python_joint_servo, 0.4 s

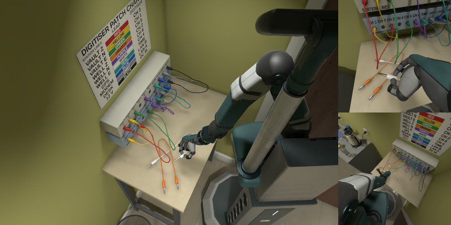R joints -85 22 145 -21 75, 56 416 968, -55 36 -75, 81 45 -38, 2, tips 17 35 106, 19 57 109, 6 46 63. Torso joints 713. Base. Camera -418 452 2004, 57 2 -82, -3 -100 -4
arm.servo_j([-1.492, 0.386, 2.528, -0.368, 1.311])
arm.gripper.move(0.002)
arm.move_thumb(0.017, 0.035, 0.106)
arm.move_index(0.019, 0.057, 0.109)
arm.move_middle(0.006, 0.046, 0.063)
torso.move(0.713)
base.move(0.000, 0.000, 0.000)

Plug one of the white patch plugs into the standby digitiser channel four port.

arm.servo_j([-1.317, 0.199, 2.466, 0.000, 1.926])
arm.gripper.move(0.000)
arm.move_thumb(0.019, 0.051, 0.096)
arm.move_index(0.022, 0.040, 0.098)
